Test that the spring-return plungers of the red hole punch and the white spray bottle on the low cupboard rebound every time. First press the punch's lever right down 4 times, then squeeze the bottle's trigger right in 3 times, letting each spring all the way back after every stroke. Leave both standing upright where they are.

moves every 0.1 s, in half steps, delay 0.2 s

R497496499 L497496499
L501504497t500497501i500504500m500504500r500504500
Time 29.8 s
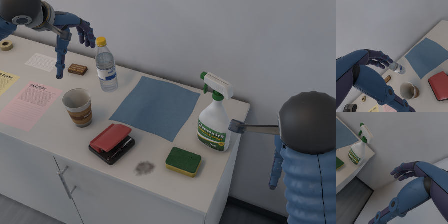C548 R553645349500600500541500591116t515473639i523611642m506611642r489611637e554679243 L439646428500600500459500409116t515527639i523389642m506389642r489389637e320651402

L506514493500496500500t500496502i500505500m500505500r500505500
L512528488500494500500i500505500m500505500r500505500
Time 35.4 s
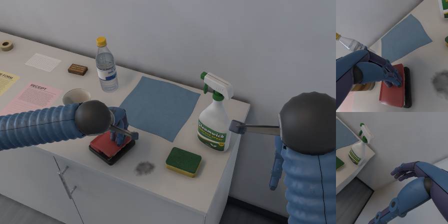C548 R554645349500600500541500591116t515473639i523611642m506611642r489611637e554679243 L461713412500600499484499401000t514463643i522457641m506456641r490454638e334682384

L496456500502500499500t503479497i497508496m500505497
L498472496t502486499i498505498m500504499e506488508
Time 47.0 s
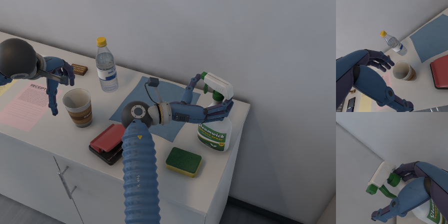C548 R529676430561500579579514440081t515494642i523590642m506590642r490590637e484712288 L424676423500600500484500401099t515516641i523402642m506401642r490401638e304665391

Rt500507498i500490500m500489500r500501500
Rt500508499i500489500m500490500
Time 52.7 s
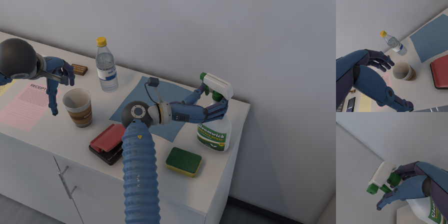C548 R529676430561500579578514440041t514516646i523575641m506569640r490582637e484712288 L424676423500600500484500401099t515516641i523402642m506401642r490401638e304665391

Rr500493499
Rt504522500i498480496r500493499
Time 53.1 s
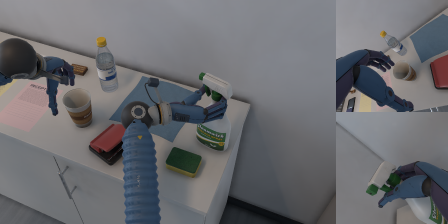C548 R529676430561499579579514440037t513516646i523572641m506565640r490578637e484712288 L424676423500600500484500401099t515516641i523402642m506401642r490401638e304665391

Rt501504500i500495499m500499500r500499500
Rt499499499i500501500m500501500r500501500
hold
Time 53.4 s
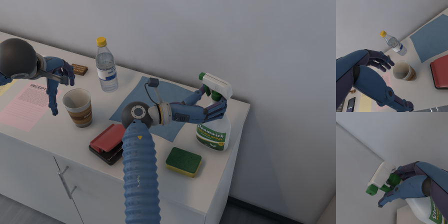C548 R529676430561499579579513440039t513515645i523572641m506565640r490578637e484712288 L424676423500600500484500401099t515516641i523402642m506401642r490401638e304665391

Rt500502500i500499500m500501500r500501500
Rt501504501i500498500
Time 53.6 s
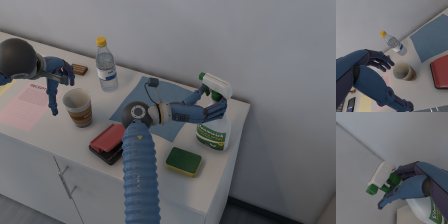C548 R529676430561499579579514440048t512509644i523576641m506568641r490581637e484712288 L424676423500600500484500401099t515516641i523402642m506401642r490401638e304665391

Rt501503501i500499500m500502500r500502500
Rt501498500i500504500m500508500r500506500
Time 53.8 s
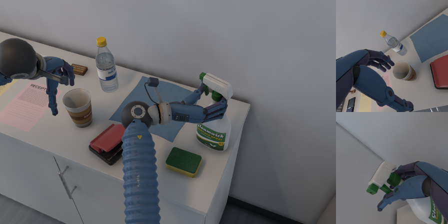C548 R529676430561500579579514440050t512508644i523577642m506569641r490582637e484712288 L424676423500600500484500401099t515516641i523402642m506401642r490401638e304665391

Rt502494499i500508500m500514500r500510500
Rt502490498i499512500m499517501r500512499
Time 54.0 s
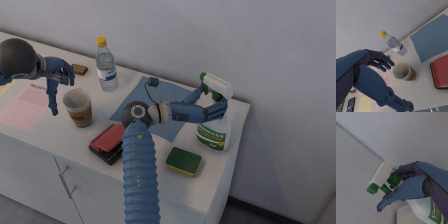C548 R529676430561500579579514440056t513506644i523580642m506572641r490585637e484712288 L424676423500600500484500401099t515516641i523402642m506401642r490401638e304665391

Rt502490498i499511500
Ri500504500m500504500r500502500
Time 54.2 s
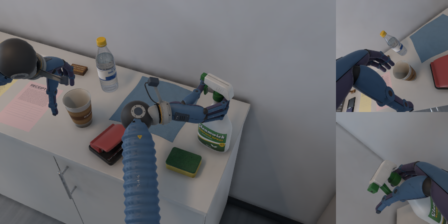C548 R529676430561500579578514440070t515501643i523587642m506583641r490593637e484712288 L424676423500600500484500401099t515516641i523402642m506401642r490401638e304665391

Rt500499499i500497500m500499500r500497501
Ri500495500r500496501
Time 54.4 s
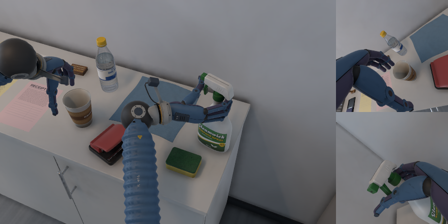C548 R529676430561500579578514440080t515495642i522593642m506588642r490596637e484712288 L424676423500600500484500401099t515516641i523402642m506401642r490401638e304665391

Ri500496500r500496500
Rr500497500
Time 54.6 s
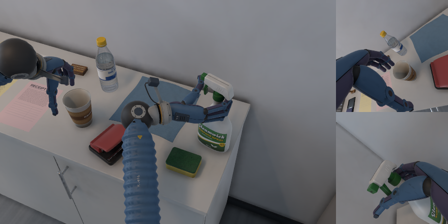C548 R529676430561500579578514440078t515495642i523589642m506587642r490593637e484712288 L424676423500600500484500401099t515516641i523402642m506401642r490401638e304665391

Rr500497500
hold
Rt500503500i500496500m500497500r500497500
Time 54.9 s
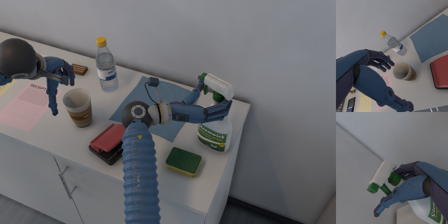C548 R529676430561500579578514440076t515496642i523587642m506587642r490590637e484712288 L424676423500600500484500401099t515516641i523402642m506401642r490401638e304665391

Rt499507501i500493500m500493500r500494500
Rt499509501i500490500m500490500r500492500
Rt499500500i500499500m500490500r499500500
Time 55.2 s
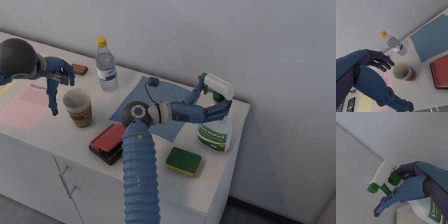C548 R529676430561500579578514440071t515499643i523585642m506585642r490588637e484712288 L424676423500600500484500401099t515516641i523402642m506401642r490401638e304665391

Rt500498500i500502500m500490500r500502500
Rt500501500i500499500m500498500r500500499
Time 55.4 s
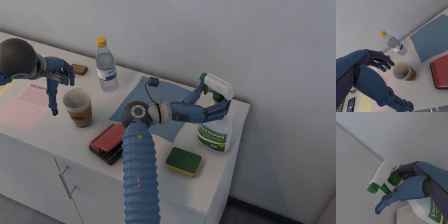C548 R529676430561500579578514440062t515502643i523581642m506578642r490585638e484712288 L424676423500600500484500401099t515516641i523402642m506401642r490401638e304665391

Rt501513503i500492500r500498500
Rt501525503i499486498m500498498r500497500
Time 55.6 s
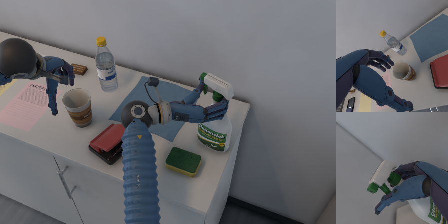C548 R529676430561500579578514440063t515500643i523583642m506573642r489587638e484712288 L424676423500600500484500401099t515516641i523402642m506401642r490401638e304665391

Rt501532502i499483497m500494497r500495500
Rt501525501i499483497m500493498r500494499
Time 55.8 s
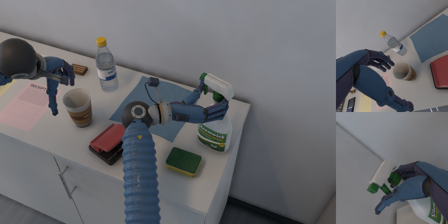C548 R529676430561500579579514440057t515505644i523581642m506574642r489586637e484712288 L424676423500600500484500401099t515516641i523402642m506401642r490401638e304665391

Rt502523500i499480497m500490499r500493499
Rt503521499i498480497m500490499r500493499
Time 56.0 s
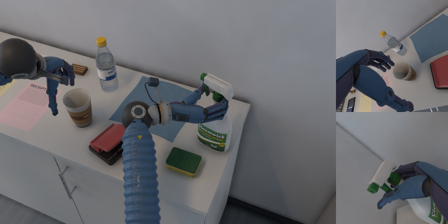C548 R529676430561500579579514440040t514519646i523577641m506570640r490584637e484712288 L424676423500600500484500401099t515516641i523402642m506401642r490401638e304665391

Rt503521499
Rr500494500
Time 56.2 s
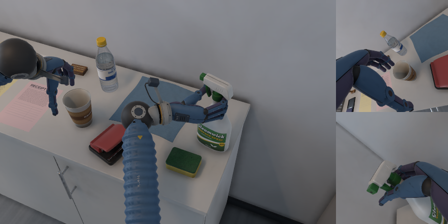C548 R529676430561500579579514440036t513520646i523575641m506567640r490581637e484712288 L424676423500600500484500401099t515516641i523402642m506401642r490401638e304665391

hold
Rt503516500i499486498m500495499
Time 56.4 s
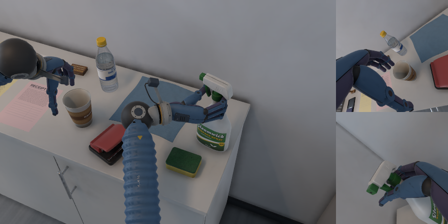C548 R529676430561500579579513440036t513519646i523574641m506566640r490579637e484712288 L424676423500600500484500401099t515516641i523402642m506401642r490401638e304665391

Rt501505500i500495500m500498500r500499500
Rt500500499i500501500m500501500r500501500
Rt500501500r500502499
Rt500502501m500501500
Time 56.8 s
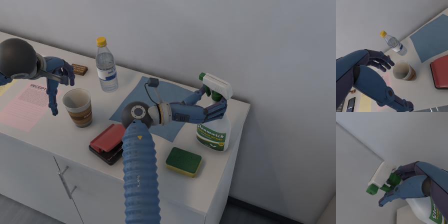C548 R529676430561499579579513440039t513517646i523575641m506566641r490580637e484712288 L424676423500600500484500401099t515516641i523402642m506401642r490401638e304665391

Ri500498500r500500499
Rt501503501i499500500m500501500r500502500
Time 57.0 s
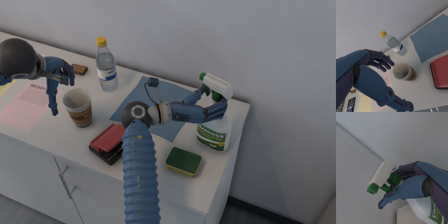C548 R529676430561499579579514440047t512512645i523578641m506569641r489582637e484712288 L424676423500600500484500401099t515516641i523402642m506401642r490401638e304665391

Rt501497499i500504500m500508500r500506500
Rt502490497i500509500m500513500r500511500
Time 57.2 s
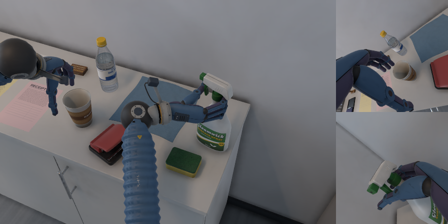C548 R529676430561500579579514440048t512511646i523579641m506570641r489583637e484712288 L424676423500600500484500401099t515516641i523402642m506401642r490401638e304665391

Rt502486496i500512501m500516500r500514500
Rt502484495i500515500m500513500r500512500
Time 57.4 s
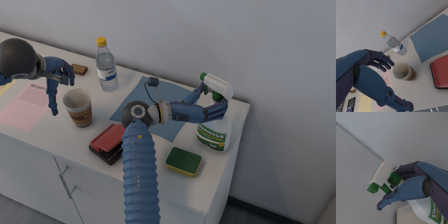C548 R529676430561500579579514440057t513507645i523583641m506575641r489587637e484712288 L424676423500600500484500401099t515516641i523402642m506401642r490401638e304665391

Rt501486497i500510500m500510500r500508500
Rt500491502i500507500m500509501r500507500
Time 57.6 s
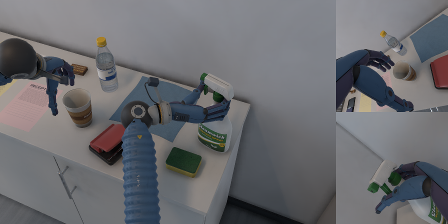C548 R529676430561500579578514440076t515498642i523591642m506586641r489597637e484712288 L424676423500600500484500401099t515516641i523402642m506401642r490401638e304665391

Rt499491500i500507500m500509500r500508500
Rt500491499i500509500m500510500r500508500
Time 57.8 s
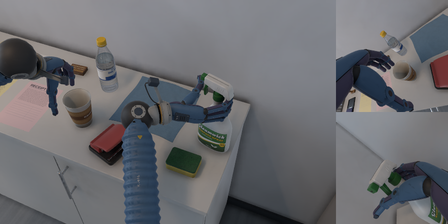C548 R529676430561500579578514440091t515489641i523599642m506592642r489602637e484712288 L424676423500600500484500401099t515516641i523402642m506401642r490401638e304665391

Rt500491497i500507500m500508500
Ri500503500
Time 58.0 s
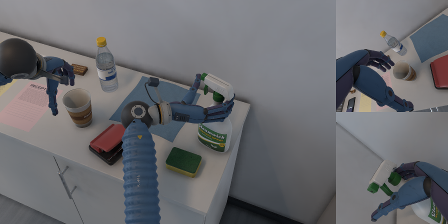C548 R529676430561500579578514440098t515487644i523602642m506597642r489606637e484712288 L424676423500600500484500401099t515516641i523402642m506401642r490401638e304665391

Ri500499500
Ri500498500
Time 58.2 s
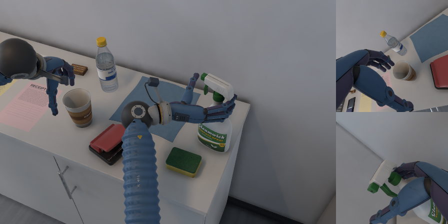C548 R529676430561500579578514440112t515479641i523608642m506604642r489611637e484712288 L424676423500600500484500401099t515516641i523402642m506401642r490401638e304665391

Ri500498500r500499500
Ri500498500r500498500
Rr500497500
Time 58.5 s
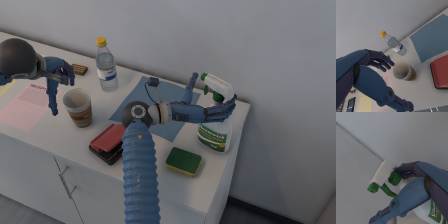C548 R529676430561500579578514440112t515478641i523605642m506605642r489609637e484712288 L424676423500600500484500401099t515516641i523402642m506401642r490401638e304665391

Rr500497500
Rr500497500
R497498488t500498499i500502500m500503500r500501500e506500495
R491498471t500495498i500506500m500506500r500504500
R484496455
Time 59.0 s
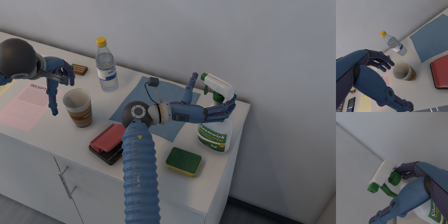C548 R529676430561500579578514440112t515478641i523605642m506605642r489607637e484712287 L424676423500600500484500401099t515516641i523402642m506401642r490401638e304665391

R472496443
R463496438r500501500e488522455
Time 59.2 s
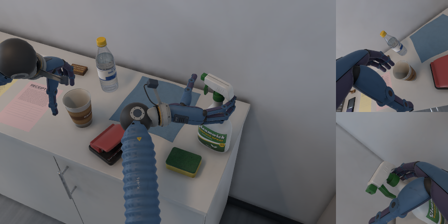C548 R528676426561500579579514440116t515475639i523610642m506609642r489610637e484713284 L424676424500600500484500401099t515516641i523402642m506401642r490401638e304664391

R458492438e487520457
R457490440e484518461
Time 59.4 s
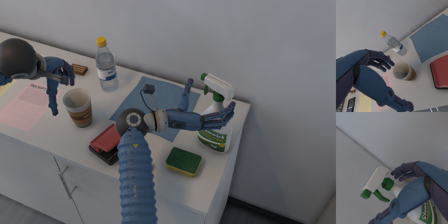C548 R525676420561500579579514440116t515474639i523611642m506611642r489611637e483716278 L424676423500600500484500401099t515516641i523402642m506401642r490401638e304665391

R458488442e482516460
R463488447e484512465
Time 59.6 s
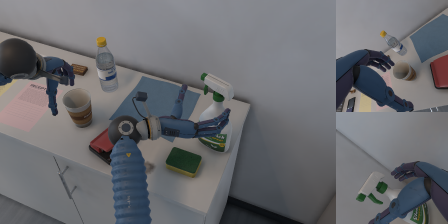C548 R520676414561500579579514440116t515473639i523611642m506611642r489611637e481718274 L424676423500600500484500401099t515516641i523402642m506401642r490401638e304665391

R470490459e488508475
R481494473
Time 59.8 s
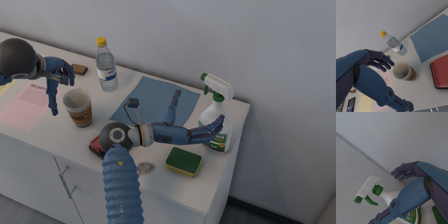C548 R517675410561500579579514440116t515473639i523611642m506611642r489611637e480719271 L424676423500600500484500401099t515516641i523402642m506401642r490401638e304665391

R492496488
hold
